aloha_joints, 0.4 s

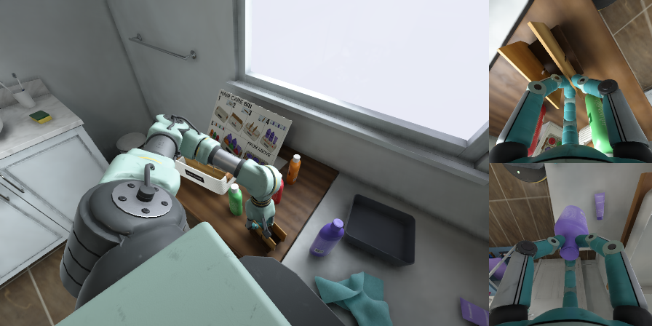R joints 131 53 -111 97 -108 123 -156, 458 -328 482, 0 0 -100, 91 -41 0, 20, tips 0 -18 147, 15 8 145, -17 9 146. L joints 52 61 -85 126 86 -93 94, 330 281 78, 0 0 -100, -100 4 0, 0, tips 0 10 146, 6 -4 146, -5 -4 146. Torso joints 486. Base. Head 49 46. Camera 79 61 723, 45 53 -72, 76 -65 0
[0.904, 1.064, -1.486, 2.205, 1.494, -1.628, 1.633, 0.00, 0.000, 0.010, 0.146, 0.006, -0.004, 0.146, -0.005, -0.004, 0.146, 2.282, 0.920, -1.936, 1.699, -1.883, 2.147, -2.729, 0.14, 0.000, -0.018, 0.147, 0.015, 0.008, 0.145, -0.017, 0.009, 0.146, 0.486, 0.000, 0.000, 0.000, 0.857, 0.800]

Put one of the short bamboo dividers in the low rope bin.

[0.971, 1.087, -1.481, 2.268, 1.584, -1.691, 1.690, 0.20, 0.000, -0.015, 0.130, -0.023, 0.013, 0.120, 0.023, 0.013, 0.120, 2.284, 0.920, -1.936, 1.699, -1.883, 2.148, -2.730, 0.04, -0.001, 0.004, 0.135, -0.015, -0.007, 0.123, 0.019, -0.010, 0.117, 0.487, 0.000, 0.000, 0.000, 0.857, 0.800]
